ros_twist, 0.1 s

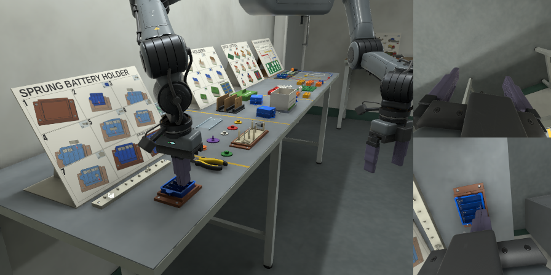R 383 -546 54, -9 11 -99, 78 62 0, 0. L 493 -17 37, 0 0 -100, 0 -100 0, 94. Base. Camera 1026 -761 400, -86 37 -34, 40 92 -1

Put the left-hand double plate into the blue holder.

right_twist: {linear: {x: 0.007, y: -0.001, z: -0.022}, angular: {x: 0.00, y: 0.00, z: 0.00}}
right_gripper: {position: 0.000}
left_twist: {linear: {x: 0.000, y: 0.000, z: 0.000}, angular: {x: 0.00, y: 0.00, z: 0.00}}
left_gripper: {position: 0.094}
cmd_vel: {linear: {x: 0.000, y: 0.000}, angular: {z: 0.00}}
